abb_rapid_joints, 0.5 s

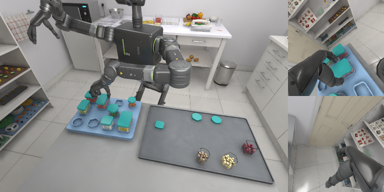R joints 120 64 -70 110 -98 111 -121, 413 -338 369, 0 0 -100, 94 -34 0, 96, tips 15 -12 123, 21 106 124, 4 106 125, -13 107 122, -28 104 102. L joints 96 35 -96 113 84 -49 12, 410 -1 102, 0 0 -100, -35 94 0, 61, tips 16 -8 124, 24 -85 125, 7 -84 125, -10 -41 59, -22 -40 53. Torso joints 278. Base. Camera 832 528 644, -66 -39 -65, -51 86 0
T_ROB_R: MoveAbsJ [119.6,64.2,-70.3,109.9,-98.4,110.7,-121.2], vmax, fine, tool0;
T_ROB_R: g_MoveTo 96.0;
T_ROB_R: Set_thumb [15.0,-12.0,123.1];
T_ROB_R: Set_index [21.1,105.7,124.2];
T_ROB_R: Set_middle [4.0,106.3,125.3];
T_ROB_R: Set_ring [-12.5,106.7,121.6];
T_ROB_R: Set_little [-28.1,104.4,102.2];
T_ROB_L: MoveAbsJ [96.5,34.7,-95.7,113.0,84.2,-49.2,11.8], vmax, fine, tool0;
T_ROB_L: g_MoveTo 61.2;
T_ROB_L: Set_thumb [16.4,-8.2,124.5];
T_ROB_L: Set_index [24.0,-84.6,125.4];
T_ROB_L: Set_middle [6.7,-84.3,125.4];
T_ROB_L: Set_ring [-10.2,-41.4,58.5];
T_ROB_L: Set_little [-22.0,-40.3,52.8];
Set_torso [277.5];
Set_base [0.0,0.0,0.0];

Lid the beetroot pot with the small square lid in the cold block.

T_ROB_R: MoveAbsJ [119.7,64.2,-70.2,109.8,-98.4,110.8,-121.2], vmax, fine, tool0;
T_ROB_R: Set_thumb [14.9,-12.0,123.1];
T_ROB_L: MoveAbsJ [97.0,51.1,-92.7,114.6,97.9,-52.9,-9.4], vmax, fine, tool0;
T_ROB_L: g_MoveTo 59.1;
T_ROB_L: Set_thumb [15.5,-9.4,124.4];
T_ROB_L: Set_index [24.0,-83.4,125.4];
T_ROB_L: Set_middle [6.7,-84.1,125.4];
T_ROB_L: Set_ring [-10.1,-40.0,65.1];
T_ROB_L: Set_little [-20.9,-39.0,58.3];
